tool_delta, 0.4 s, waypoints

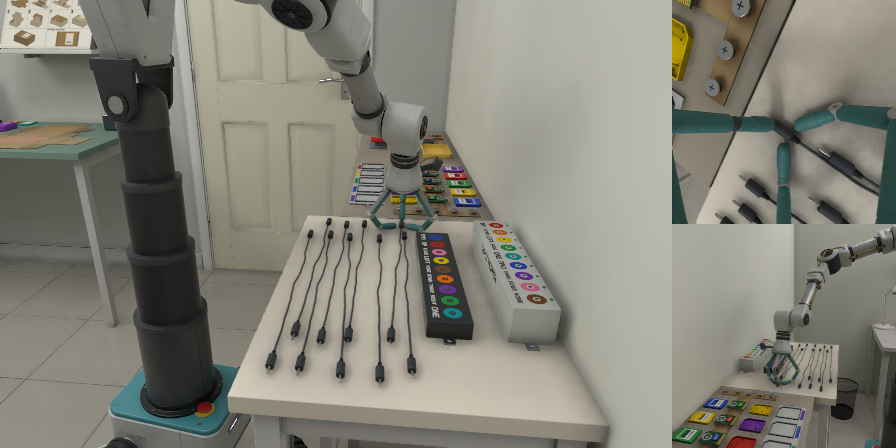R 156 441 1040, 6 93 35, -14 36 -92, 26, tips 0 -19 168, 16 10 167, -18 10 167. Base. Camera 426, 0 38 93, 100 0 0

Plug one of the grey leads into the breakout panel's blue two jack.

R499499504500500500490t500502500i493496501m507497501 B500500500
